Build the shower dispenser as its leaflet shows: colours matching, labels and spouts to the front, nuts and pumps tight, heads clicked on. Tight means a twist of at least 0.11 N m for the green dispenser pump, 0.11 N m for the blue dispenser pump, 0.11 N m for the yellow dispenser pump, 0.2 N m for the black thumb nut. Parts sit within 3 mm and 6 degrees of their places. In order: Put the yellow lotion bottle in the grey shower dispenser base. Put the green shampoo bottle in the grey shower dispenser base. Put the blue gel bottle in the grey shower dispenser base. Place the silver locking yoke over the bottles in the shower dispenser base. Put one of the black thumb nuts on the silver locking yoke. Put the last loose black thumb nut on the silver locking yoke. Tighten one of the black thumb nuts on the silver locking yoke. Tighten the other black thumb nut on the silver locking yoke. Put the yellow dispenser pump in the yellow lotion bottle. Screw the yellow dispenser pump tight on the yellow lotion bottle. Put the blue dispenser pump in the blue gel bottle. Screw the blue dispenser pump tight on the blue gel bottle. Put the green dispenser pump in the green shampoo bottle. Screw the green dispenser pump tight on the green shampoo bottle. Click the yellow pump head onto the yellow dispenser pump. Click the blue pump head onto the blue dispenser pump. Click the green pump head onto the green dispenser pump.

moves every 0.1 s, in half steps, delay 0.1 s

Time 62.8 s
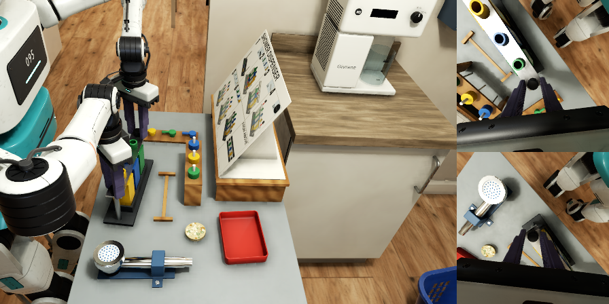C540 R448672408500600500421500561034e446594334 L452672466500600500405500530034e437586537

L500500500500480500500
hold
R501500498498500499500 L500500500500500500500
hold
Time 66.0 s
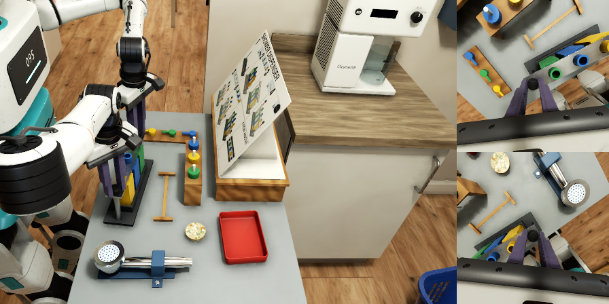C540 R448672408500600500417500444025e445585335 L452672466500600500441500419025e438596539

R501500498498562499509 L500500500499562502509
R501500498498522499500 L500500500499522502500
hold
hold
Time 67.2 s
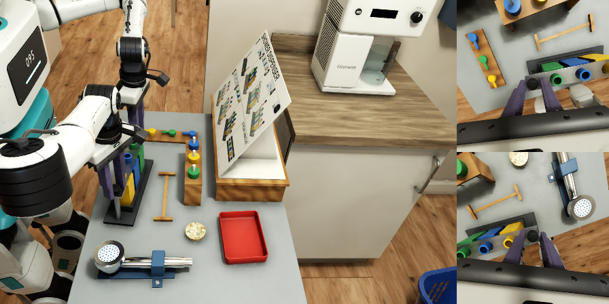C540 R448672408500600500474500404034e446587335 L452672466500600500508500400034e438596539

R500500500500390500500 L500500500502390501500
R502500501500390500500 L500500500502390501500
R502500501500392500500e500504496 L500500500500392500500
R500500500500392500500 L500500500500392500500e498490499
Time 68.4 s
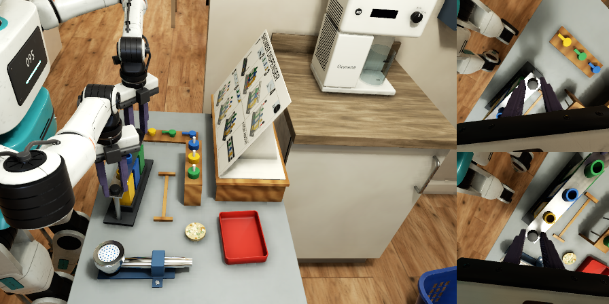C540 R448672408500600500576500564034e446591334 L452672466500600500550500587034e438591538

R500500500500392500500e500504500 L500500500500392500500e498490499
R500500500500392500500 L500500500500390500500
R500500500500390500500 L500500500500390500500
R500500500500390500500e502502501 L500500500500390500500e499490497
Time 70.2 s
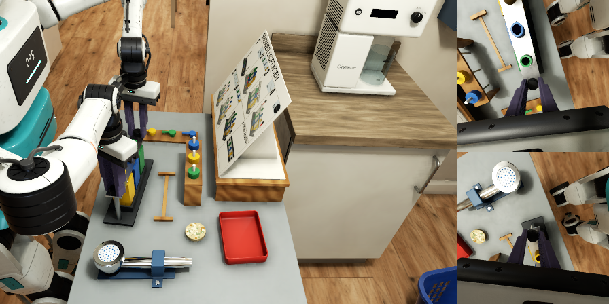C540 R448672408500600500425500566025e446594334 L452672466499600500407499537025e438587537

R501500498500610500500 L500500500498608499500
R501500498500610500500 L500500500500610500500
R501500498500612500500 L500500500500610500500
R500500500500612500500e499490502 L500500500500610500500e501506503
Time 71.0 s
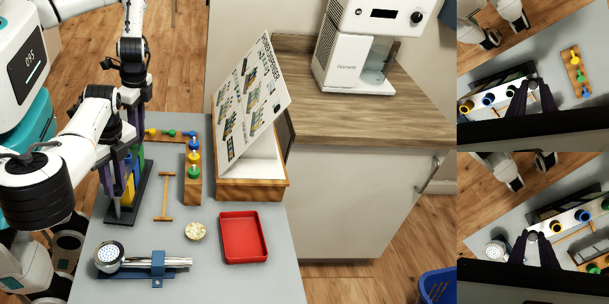C540 R448672408500600500581500558025e446591334 L452673466499600500556500583025e438591538

R500500500500610500500e498490499 L500500500498610499500
R500500500500610500500 L500500500498610499500e498506504
R500500500500610500500 L500500500500610500500
R500500500500610500500 L500500500500610500500
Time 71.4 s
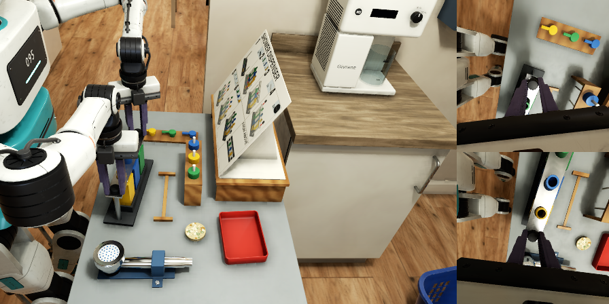C540 R448672408500600500599500488025e446590334 L452673466500600500597500523025e438593538

R500500500500610500500e499492502 L500500500500610500500e499504502
R502500501500608500500 L500500500499610502500
R502500501500608500500 L500500500499610502500
R500500500500610500500e499492502 L500500500499608502500e499502502
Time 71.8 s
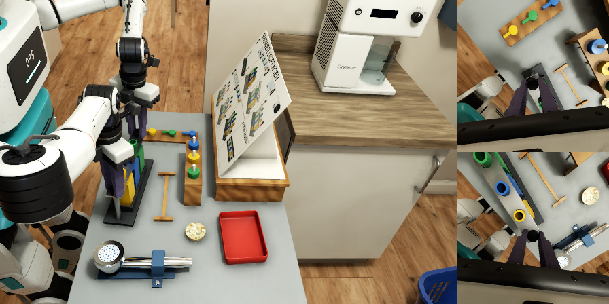C540 R448672408500600500549500413025e446589335 L452673466500600500575500434025e438595538

R500500500500610500500 L500500500497608501500
R500500500500610500500 L500500500498610499500
R503500499500610500500e499490502 L500500500500610500500e500504500
R503500499500610500500 L500500500500610500500
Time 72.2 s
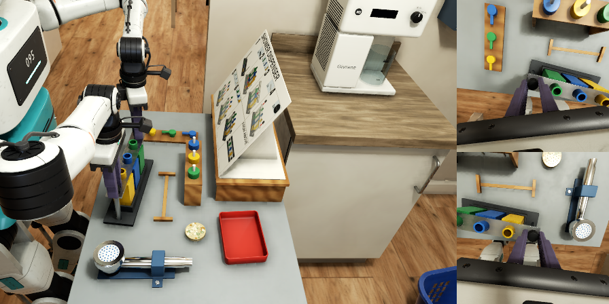C540 R448673408500600500477500403025e446587335 L452673466500600500511500401025e438595538

R503500499500610500500 L500500500498610499500
R503500499500610500500 L500500500497610501500e498504504
R501500498500602500515 L500500500499602502514
R501500498500564500509 L500500500500564500509
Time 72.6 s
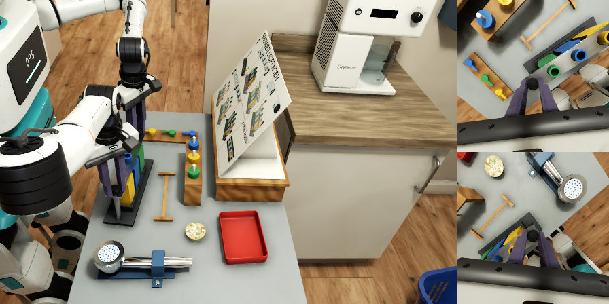C540 R448673408500600500412500452025e446586335 L452673466500600500434500425025e438596539

hold
hold
R500500500500500500500
hold
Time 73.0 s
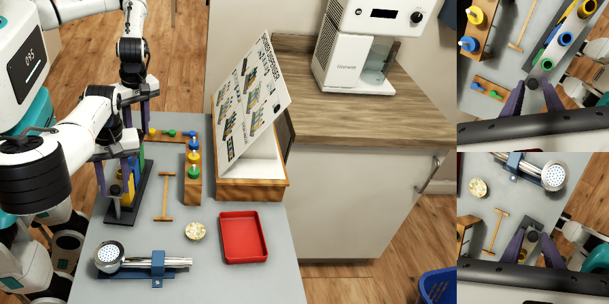C540 R448673408500600500405500469035e446586335 L452673466500600500421500439034e438597539

R500500500500492500500 L501500498500492500500
R500500500500450500500e499498502 L500500500500452500500
R500500500500408500500 L500500500500408500500e498490499
R499500502500390500500 L500498500500390500500
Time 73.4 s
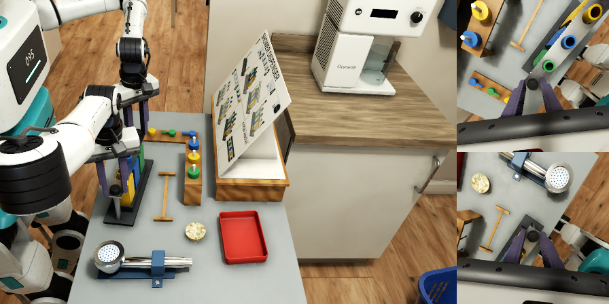C540 R448673408500600500416500445034e445586335 L452673466500600500440500420034e438596539

R500500500500388500500 L500498500500388500500
R500500500500388500500e502504501 L500500500500388500500
R500500500500386500500 L500502500500386500500
R500500500500386500500 L500500500502386501500e501492498
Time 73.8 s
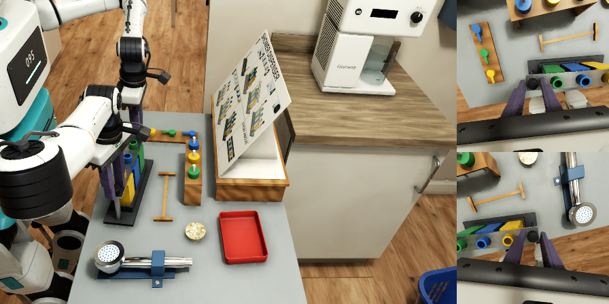C540 R448672408500600500487500401034e446587335 L452672466500600500522500402034e438595539

R500500500500388500500 L500500500502386501500
R500500500500388500500e501504498 L500500500500388500500
R500500500500386500500 L500500500500388500500
R500500500500386500500 L500500500502386501500e500486494
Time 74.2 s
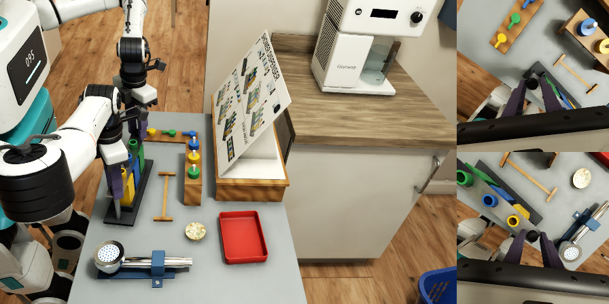C540 R448673408500600500567500426034e446589335 L452673466500600500589500454034e438594539

R500500500500386500500e500506496 L500500500502386501500
R500500500502388501500 L500500500500388500500
R500500500500388500500 L500500500500388500500
R500500500500386500500e500504500 L500500500502386501500
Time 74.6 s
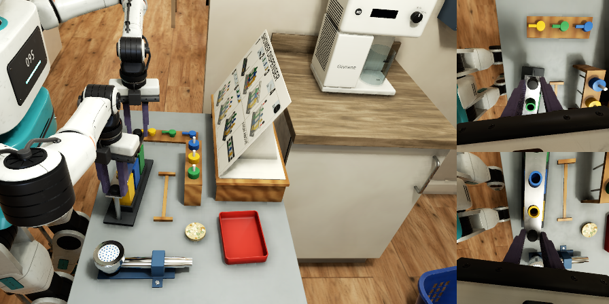C540 R448672408500600500600500504034e446591334 L452673466500600500592500538034e438592538

R500500500500386500500 L500500500502386501500
R500500500500388500500 L500500500500388500500
R500500500500396500480e501502503 L500500500500396500480e498490499
R502500501500434500500 L500500500500434500500
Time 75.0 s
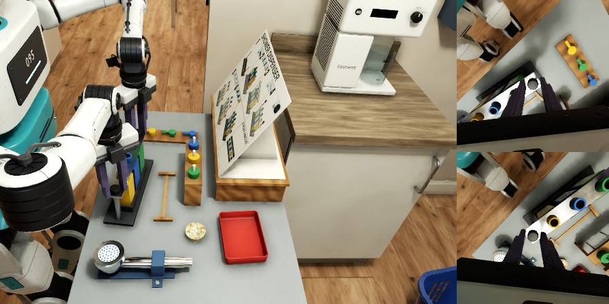C540 R448673408500600500562500579034e446592334 L452673466500600500531500595034e438590538

R500500500
hold
L500500500500500500500
hold
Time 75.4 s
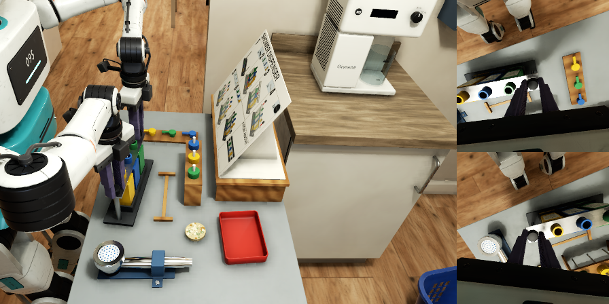C540 R448673408500600500545500589025e446592334 L452673466500600500512500599025e438590538

R500500500500508500500 L500500500500508500500
R500500500500548500500 L500500500500548500500
R500500500500590500500 L500500500500590500500
R500500500500608500500e500492504 L500500500500608500500e500506500
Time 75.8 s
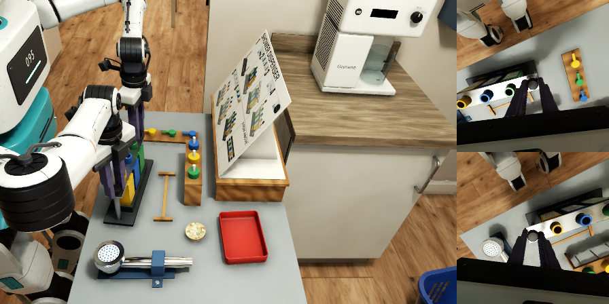C540 R448673408500600500567500574025e446592334 L452673466500600500537500593025e438591538

R500500500500610500500 L500500500500612500500
R500500500500610500500 L500500500499612502500
R500500500500612500500e500492504 L500500500499612502500e501506503
R502500501500612500500 L500500500497612501500
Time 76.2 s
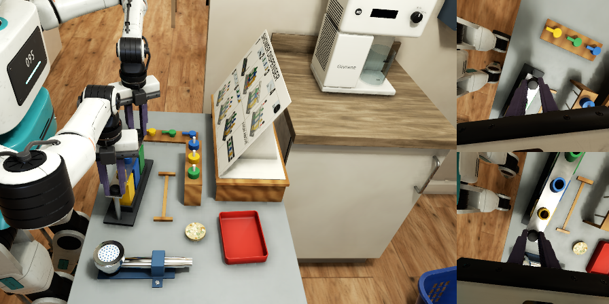C540 R448673408500600500600500499025e446590334 L452673466500600500594500533025e438593538

R502500501500612500500 L500500500497610501500e498504504
R502500501500612500500 L500500500500610500500
R502500501500612500500e499490502 L500500500500612500500
R502500501500612500500 L500500500500612500500
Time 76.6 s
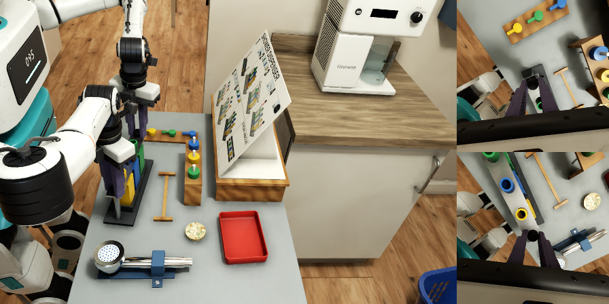C540 R448673408500600500564500424025e446589335 L452673466500600500587500450025e438594538

R502500501500612500500 L500500500497612501500e498506504
R502500501500612500500 L500500500499612502500
R503500499500612500500e497490501 L500500500500612500500
R503500499500612500500 L500500500498612499500e498504504
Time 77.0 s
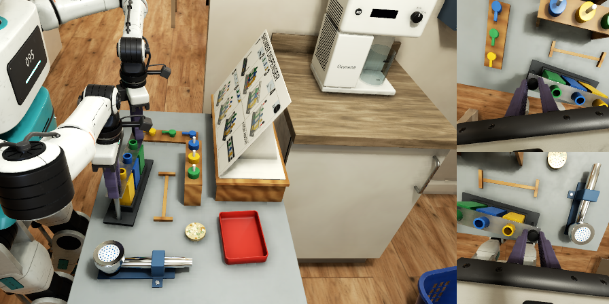C540 R448673408500600500484500401025e446587335 L452673466500600500519500402025e438596538

R503500499501606498500 L500500500498606499500
R503500499500584500500 L500500500500582500500
R500500500500556500500 L500500500500556500500
R500500500500528500500 L501500498500528500500
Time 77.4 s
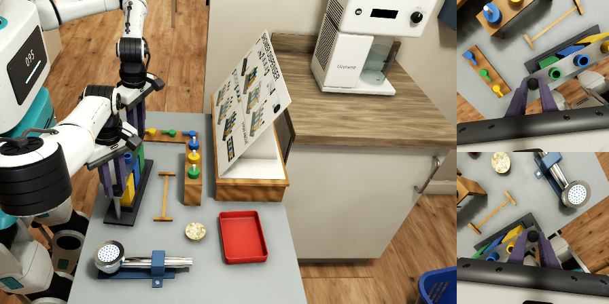C540 R448673408500600500424500435024e446586335 L452673466500600500451500413025e438597539

hold
R499500502500502500500
hold
R499500502500506500500
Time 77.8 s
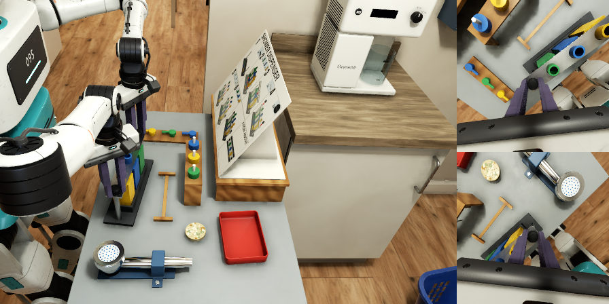C540 R448673408500600500419500441023e446586335 L452673466500600500444500417025e438597539

R499500502500538500500
R499500502500564500514
R499500502500548500511
hold
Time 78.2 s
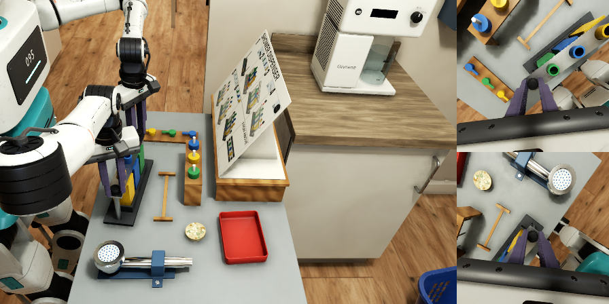C540 R448673408500600500406500467024e446586336 L452673466500600500444500417025e438597539

hold
R500500500500494500500
R501500498500458500500e498496499
R501500498500418500500
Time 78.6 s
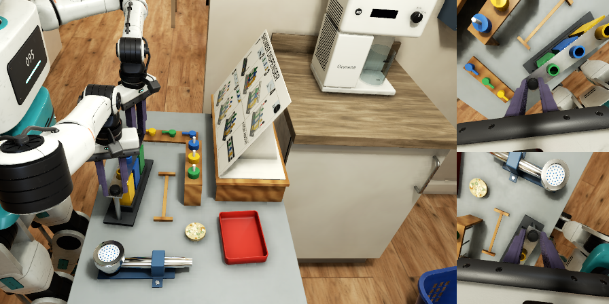C540 R448673408500600500407500464034e446586336 L452673466500600500444500417025e438597539

R500500500500402500500
R500500500500406500480
R500500500500442500500
R500500500500480500500
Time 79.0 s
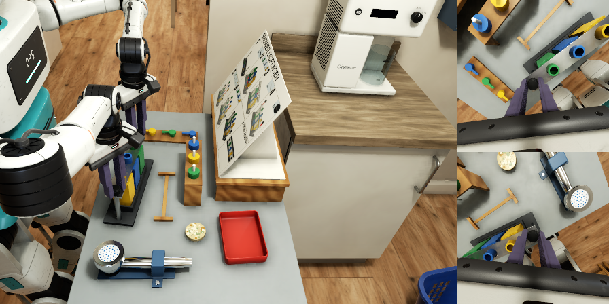C540 R448673408500600500452500412024e446587335 L452673466500600500444500417025e438597539

hold
R500500500500502500500
R500500500500510500500
R500500500500516500500e499492502
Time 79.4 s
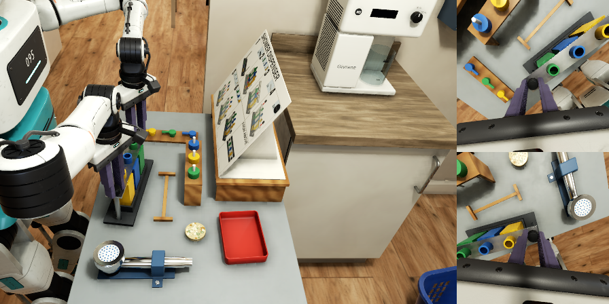C540 R448673408500600500453500412024e446587335 L452673466500600500444500417025e438597539

R500500500500514500500
hold
hold
L500500500498534499500e497492501
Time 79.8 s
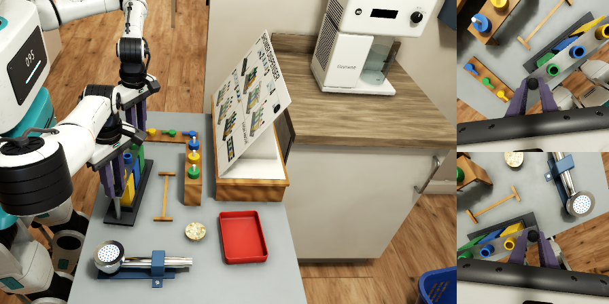C540 R448673408500600500448500415024e446586336 L452673466500600500444500417025e438597539

L500500500497568501500
L501500498499578502500
L501500498500574500515
L501500498498546499509
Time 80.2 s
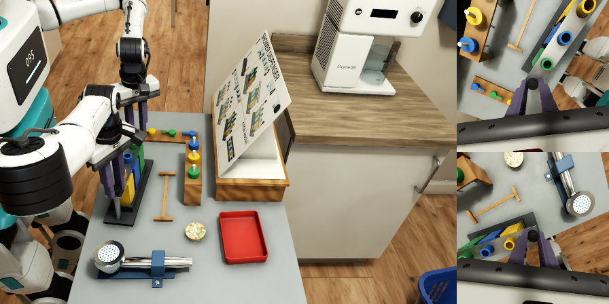C540 R448673408500600500447500415024e446586335 L452673466500600501412500452025e438597538

hold
hold
L499500502
hold
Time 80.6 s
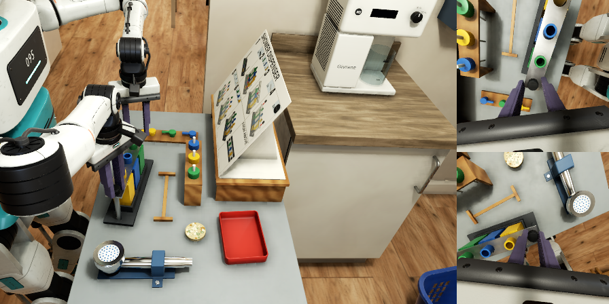C540 R448673408500600500447500415024e446586336 L452673465500600500407500464040e438597539

L500500500500500500504
hold
hold
hold
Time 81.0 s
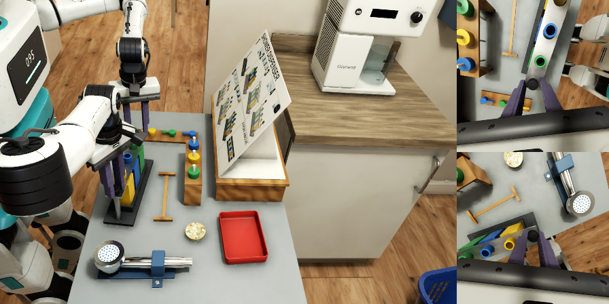C540 R448673408500600500447500415024e446586336 L452673465500600500407500464034e438597539

L500500500502492501500
L500500500502456501500
L500500500500418500500e498494504
L500500500500402500500
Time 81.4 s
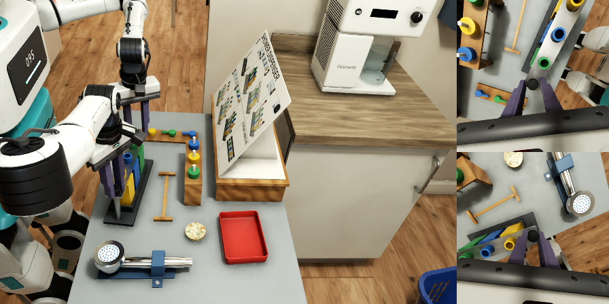C540 R448673408500600500447500415024e446586336 L452673465500600500423500436034e438597539

L500500500500406500480
L500500500500442500500
L500500500500480500500
hold
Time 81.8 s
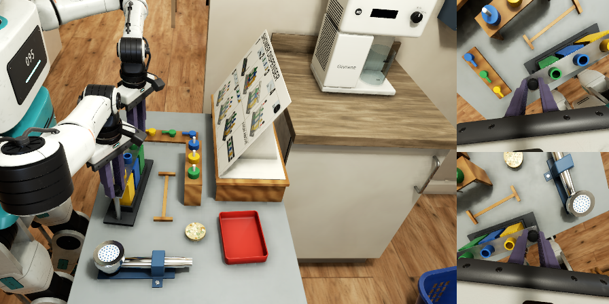C540 R448673408500600500447500415024e446586336 L452673466500600500460500409025e438597539

L500500500500502500500
L500500500500510500500
L500500500500518500500e499494502
L500500500500514500500
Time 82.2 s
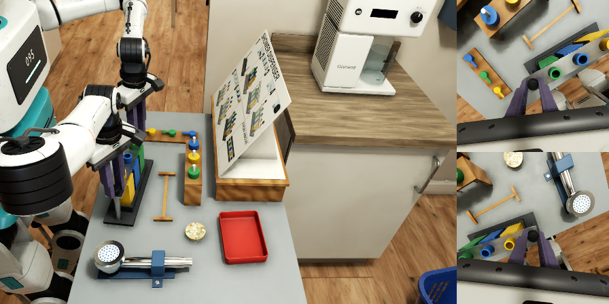C540 R448673408500600500447500415024e446586336 L452673466500600500453500411025e438596539

hold
hold
L500500500500530500500
L500500500500558500500
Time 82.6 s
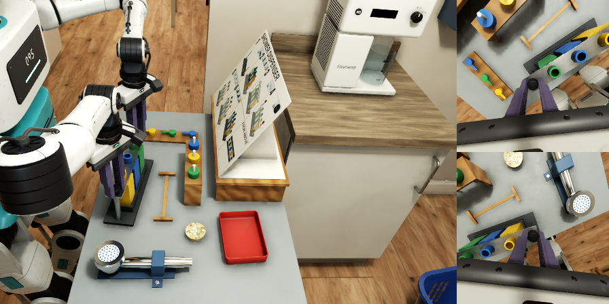C540 R448673408500600500447500415024e446586336 L452673466500600500444500417025e438596539

L500500500500558500500
L500500500500546500500
L500500500500526500500
hold
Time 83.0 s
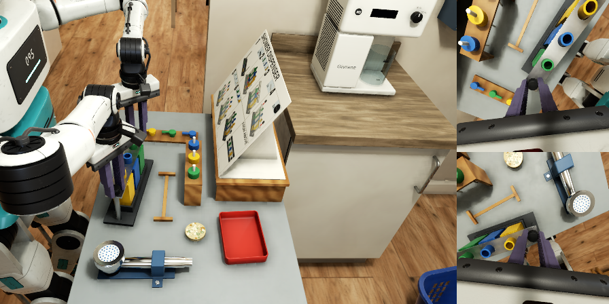C540 R448673408500600500447500415024e446586336 L452673466500600500420500441023e438597539

hold
L500500500500530500500
L500500500500554500515e498496504
L500500500499540502511
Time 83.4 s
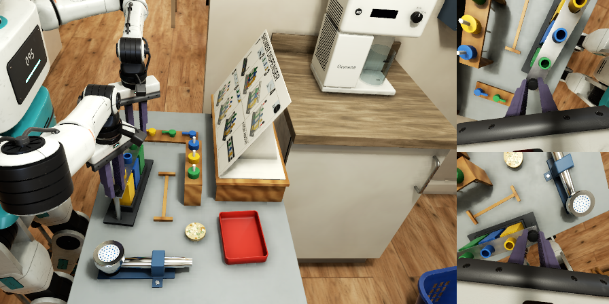C540 R448673408500600500447500415024e446586336 L452673465500600500409500458023e438597539

hold
hold
L500500500500494500500
L500500500500456500500
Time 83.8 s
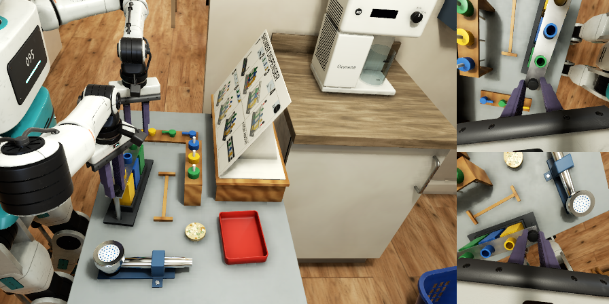C540 R448673408500600500447500415024e446586336 L452673466499600500407499462034e438597539

L500500500501418498500
L500500500501402498500e499490497
L500500500500406500480
L500500500500442500500
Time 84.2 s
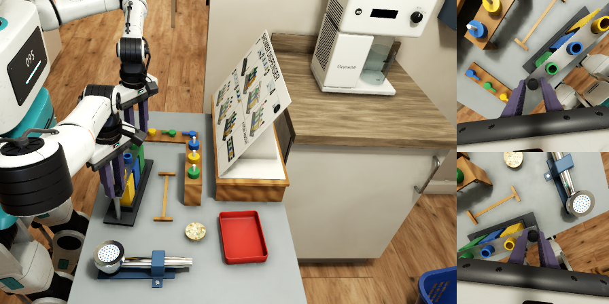C540 R448673408500600500447500415024e446587335 L452673465500600500451500413034e438596539

L500500500500480500500
hold
L500500500
hold
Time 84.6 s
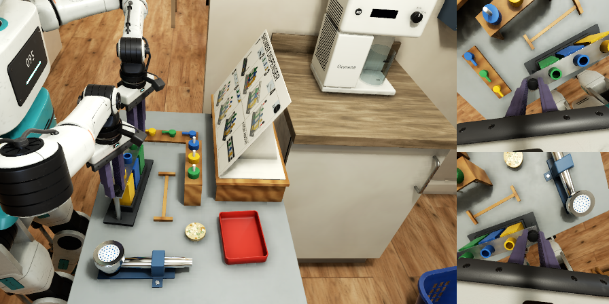C540 R448673408500600500447500415024e446587335 L452673466500600500459500409023e438596539

L500500500500504500500
L500500500500520500500
L500500500500534500500
L500500500500528500500
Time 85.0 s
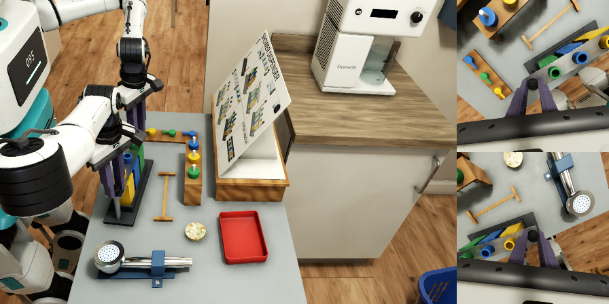C540 R448673408500600500447500415024e446587335 L452673466500600500449500414023e438596539

hold
hold
R500500500500500500515 L500500500500504500514
R500500500500500500511 L500500500500502500511
hold
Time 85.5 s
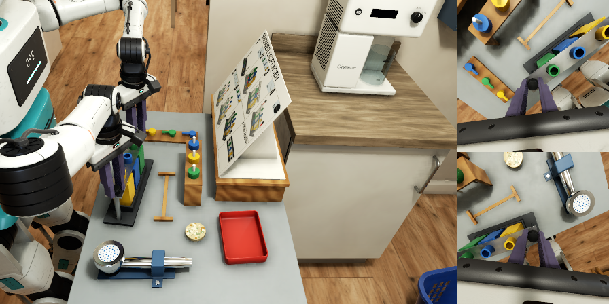C540 R448673408500600500447500415024e446587335 L452673466500600500445500417023e438596539

hold
hold
hold
R501496498 L500496500
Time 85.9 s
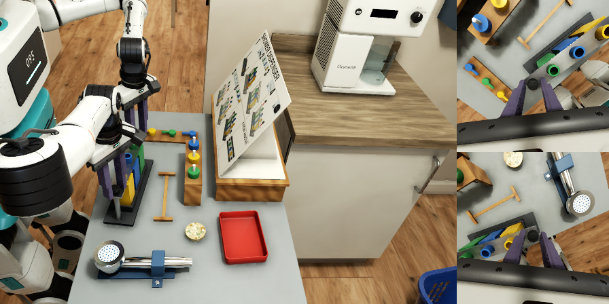C540 R448673408500600500447500415035e446587335 L452673466500600500444500417034e438596539

R500470494 L503472499500496500500
R500446485 L510452496500488500500
R501450451 L537460485500468500500
R503466410500500500516 L565478473500444500514e520484463
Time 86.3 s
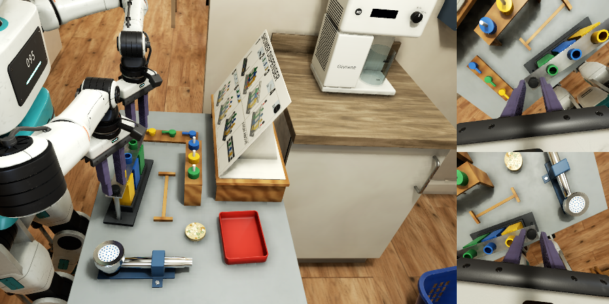C540 R448664403501600500447500415035e440584329 L456665464500600500455500411034e439593537

R504478387 L579494468502422501500e525486452
R503484380 L577502467500406500500e525496450
R503484380 L573506470501398498500e522500453
R504484382 L573506472501396498500e519496449
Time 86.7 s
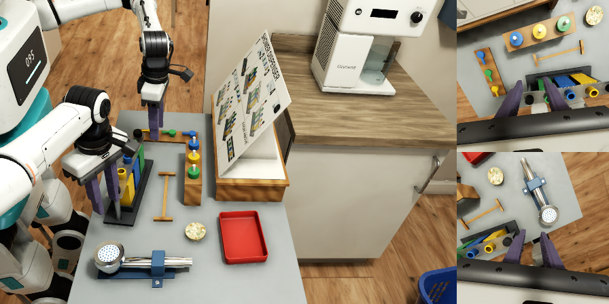C540 R449660380501600501447501415050e417591308 L471665458499600500512500401048e444591526

R502488401 L579506468501398498500
R501490425 L585504464501408498500
R502496460 L576506469501432498500
R501500487 L559506479501460498500
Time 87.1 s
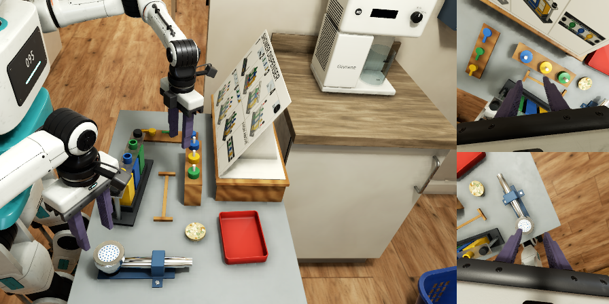C540 R449657361501600501447501415051e403598301 L489666451499600500575501434048e449593512

R501500498 L532502490499482497500
hold
hold
L500502500
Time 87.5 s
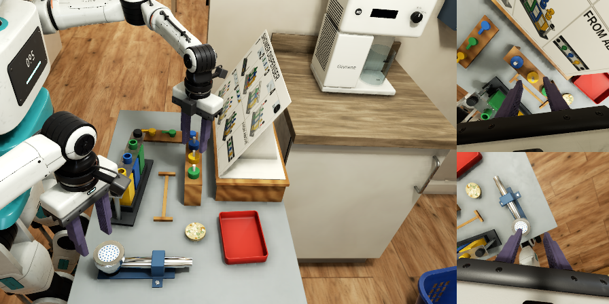C540 R449657360500600500447500415051e403598301 L494666449499600500583500444048e450594509

L502504501
L502520501
L502536501501500498500e503512497
L500542500e503514499
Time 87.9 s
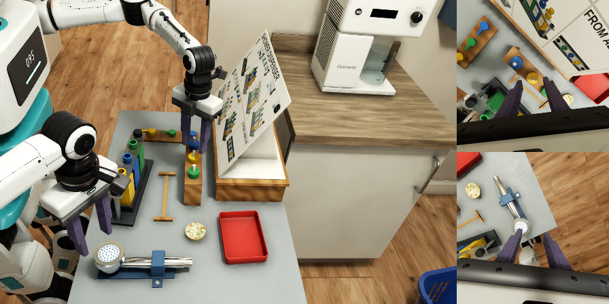C540 R449657360500600500447500415051e403598301 L495669449500600500583500444048e450595509

L498542499e502518501
L500540500e503520497
L500532500500502500476e500512500
L500518500e500506500
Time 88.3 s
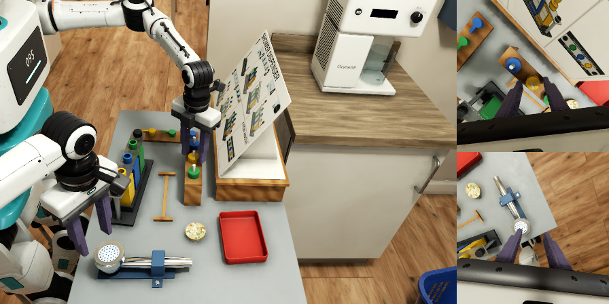C540 R450657360500600500447500415051e403598301 L495678449500600500583500444048e450599508

Le500502500
hold
hold
hold
